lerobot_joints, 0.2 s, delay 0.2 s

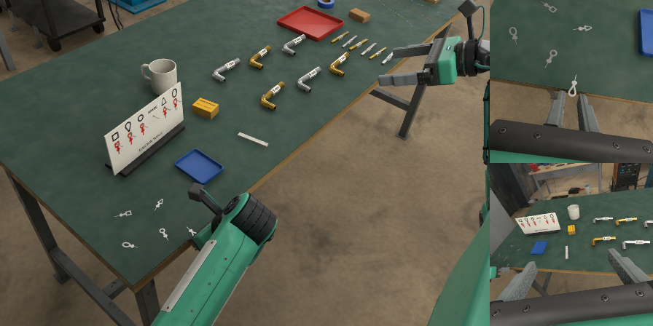R joints -5 40 66 135 -102 93 -5, 388 -535 282, 90 12 -42, 12 -99 -2, 110. L joints 56 3 -78 96 -159 94 75, 570 -127 3, 59 -6 -81, -12 -99 -1, 20. Torso joints 617. Camera 215 278 761, 38 -60 -71, -82 -56 4
{"right_j1.pos": -5.3, "right_j2.pos": 39.9, "right_j3.pos": 65.8, "right_j4.pos": 134.6, "right_j5.pos": -101.6, "right_j6.pos": 92.6, "right_j7.pos": -4.6, "right_grip.pos": 100, "left_j1.pos": 56.4, "left_j2.pos": 2.9, "left_j3.pos": -78.3, "left_j4.pos": 96.3, "left_j5.pos": -159.0, "left_j6.pos": 93.7, "left_j7.pos": 74.6, "left_grip.pos": 18, "t1.pos": 616.6}

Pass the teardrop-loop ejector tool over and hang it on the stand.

{"right_j1.pos": -5.4, "right_j2.pos": 39.7, "right_j3.pos": 65.7, "right_j4.pos": 134.6, "right_j5.pos": -101.7, "right_j6.pos": 92.5, "right_j7.pos": -4.7, "right_grip.pos": 100, "left_j1.pos": 58.0, "left_j2.pos": 3.2, "left_j3.pos": -79.9, "left_j4.pos": 96.3, "left_j5.pos": -157.4, "left_j6.pos": 92.9, "left_j7.pos": 76.1, "left_grip.pos": 18, "t1.pos": 617.6}
